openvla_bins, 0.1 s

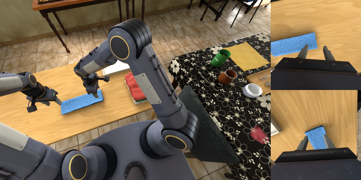R -234 10 738, -2 48 88, 7 88 -48, 55. L -453 74 669, -4 48 88, -99 6 -8, 53. Base. Camera 726, 0 -48 -88

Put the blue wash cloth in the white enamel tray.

129 127 126 128 135 139 128 128 128 129 130 126 119 129 128 128 128
